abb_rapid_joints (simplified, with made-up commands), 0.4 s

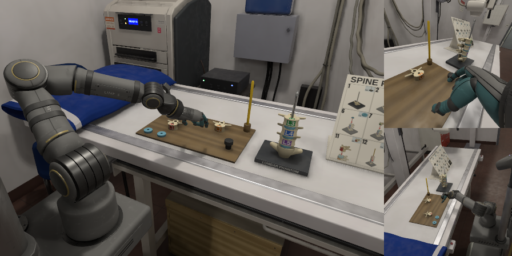R joints -84 54 -101 133 76 25 25, 484 -76 98, 57 15 -80, 26 -97 0, 42, tips 13 2 105, 12 76 105, 6 36 62. Torso joints 403. Base. Camera -239 -436 515, 78 41 -47, 47 -88 1
MoveAbsJ [-83.7,53.6,-101.4,133.2,76.3,24.9,24.6], v10, fine, tool0;
g_MoveTo 41.6;
Set_thumb [12.8,2.3,104.6];
Set_index [12.3,76.4,105.4];
Set_middle [5.7,36.4,62.0];
Set_torso [403.3];
Set_base [0.0,0.0,0.0];

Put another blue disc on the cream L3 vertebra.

MoveAbsJ [-97.2,66.0,-98.2,133.1,70.9,30.9,44.0], v300, fine, tool0;
g_MoveTo 42.1;
Set_thumb [12.9,1.8,104.5];
Set_index [12.5,77.0,105.4];
Set_middle [5.7,36.4,62.1];
Set_base [-0.2,0.0,0.0];
